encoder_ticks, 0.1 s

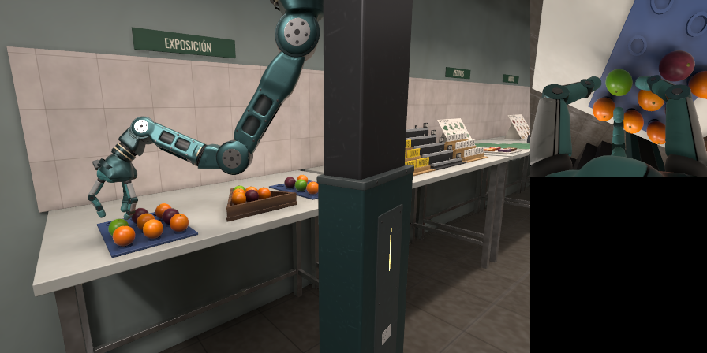R joints -41 25 90 25 -76 143, 437 372 87, 9 9 -99, -18 -98 -11, 59, tips 0 -38 152, 33 19 152, -33 19 152. Torso joints 738. Base. Camera -437 603 323, 72 -66 -19, -68 -73 -4
1581,2333,3076,2329,1188,3671,59,0,-38,152,33,19,152,-33,19,152,738,0,0,2048

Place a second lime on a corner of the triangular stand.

1581,2328,3063,2331,1204,3664,59,0,-38,153,33,19,152,-33,19,152,737,0,0,2048
